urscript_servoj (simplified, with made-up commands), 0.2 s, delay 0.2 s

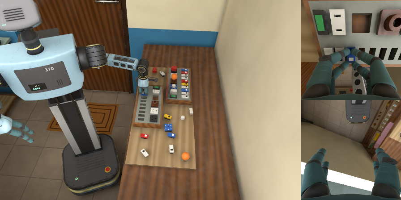R joints 127 44 -101 115 -60 92 159, 379 -132 427, 0 0 -100, 0 100 0, 112, tips 19 -66 131, 19 66 131, -19 66 131, -19 -66 131. L joints -56 -10 67 122 -133 86 -83, -19 484 77, 0 1 -100, 92 -39 -1, 1, tips 19 8 129, 19 -9 130, -19 -12 131, -19 10 129. Torso joints 806. Base. Camera 926 226 1132, -62 20 -76, 30 95 0
right: servoj([2.2081, 0.7606, -1.7669, 2.0021, -1.0521, 1.6142, 2.7783])
right: rq_move(0)
right: set_thumb([0.019, -0.066, 0.131])
right: set_index([0.019, 0.066, 0.131])
right: set_middle([-0.019, 0.066, 0.131])
right: set_ring([-0.019, -0.066, 0.131])
left: servoj([-0.9854, -0.1819, 1.1721, 2.1338, -2.3286, 1.5045, -1.4440])
left: rq_move(253)
left: set_thumb([0.019, 0.008, 0.129])
left: set_index([0.019, -0.009, 0.130])
left: set_middle([-0.019, -0.012, 0.131])
left: set_ring([-0.019, 0.010, 0.129])
set_torso([0.806])
set_base([0.000, 0.000, 0.0000])

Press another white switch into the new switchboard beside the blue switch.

right: servoj([2.2079, 0.7574, -1.7667, 2.0001, -1.0518, 1.6140, 2.7791])
left: servoj([-0.8742, 0.0046, 1.1539, 2.1572, -2.3575, 1.6677, -1.4146])
left: rq_move(172)
left: set_thumb([0.019, 0.026, 0.131])
left: set_index([0.019, -0.026, 0.131])
left: set_middle([-0.019, -0.026, 0.131])
left: set_ring([-0.019, 0.027, 0.131])
set_base([0.000, 0.000, -0.0002])
